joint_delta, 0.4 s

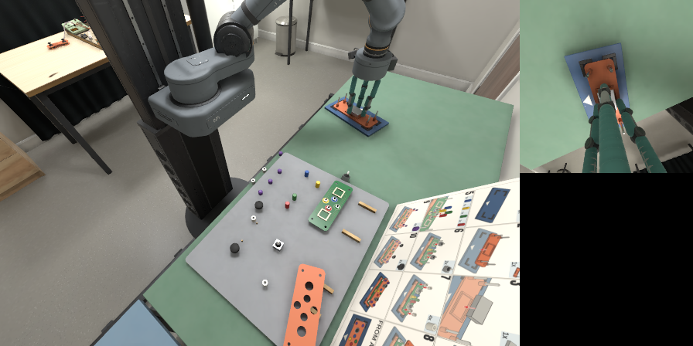R joints -76 40 43 95 -12 48 10, 431 395 40, 1 2 -100, 22 -98 -2, 40. Torso joints 719. Base. Camera 605 -362 572, -41 47 -78, 79 61 -5

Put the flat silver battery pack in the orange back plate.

R507490509486491517502491 B500500500
